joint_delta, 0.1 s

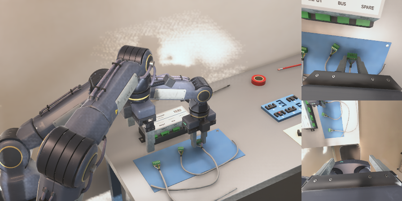R joints -32 15 10 83 -18 95 42, 372 -63 1166, 0 0 -100, 0 -100 0, 110. L joints -16 68 -15 40 -6 76 103, 661 102 888, 0 0 -100, 100 3 0, 30. Torso joints 489. Camera 44 -860 1892, 34 74 -58, 89 -45 -5

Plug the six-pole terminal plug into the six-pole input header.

L490414496648496439490470
